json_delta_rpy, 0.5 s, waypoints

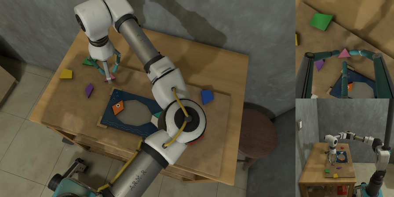R 598 12 47, 0 0 -100, 17 -99 0, 34, tips 0 -23 199, 20 11 200, -21 12 200. Base. Camera 292 -288 734, 37 15 -92, 44 -90 3

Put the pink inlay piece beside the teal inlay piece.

{"arm": {"position": {"x": 0.2, "y": -0.2, "z": -19.6}, "grip": 0.20, "index": {"index_x": -0.1, "index_y": -0.1, "index_z": 0.0}, "middle": {"middle_x": 0.1, "middle_y": -0.1, "middle_z": 0.1}}}
